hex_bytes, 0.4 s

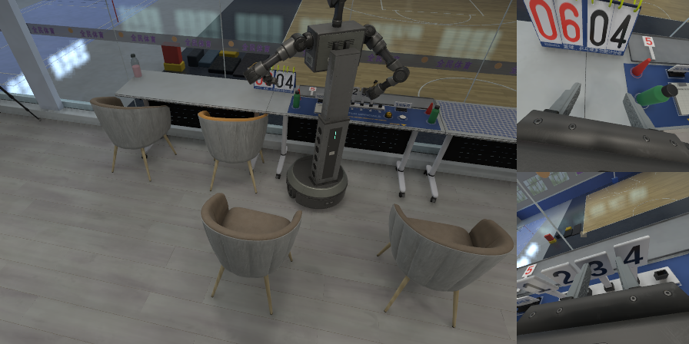R 916 1343 2514, 18 40 90, 97 9 -24, 45. L 116 1307 2568, 29 71 65, 91 0 -42, 78. Base. Camera 2269, 0 67 74, 100 0 0

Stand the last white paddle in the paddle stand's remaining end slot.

AC84C897082366C8FC97C8008008008008008004B4800800800
